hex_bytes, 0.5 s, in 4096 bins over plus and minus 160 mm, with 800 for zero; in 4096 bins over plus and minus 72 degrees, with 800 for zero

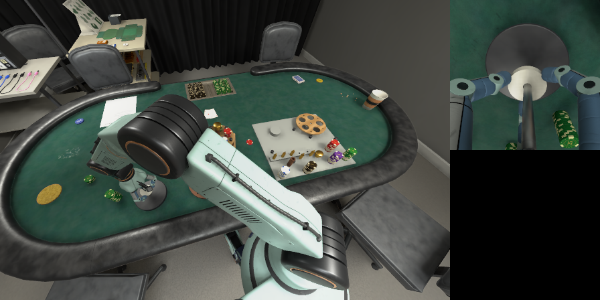R -351 644 231, 1 100 0, -84 1 -54, 44, tips 0 -28 146, 30 14 146, -24 14 146. Base. Camera 1477, 0 83 56, 100 0 0

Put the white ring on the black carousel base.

7FD802873800800800CC28008067FF8097FC806800800800800800800
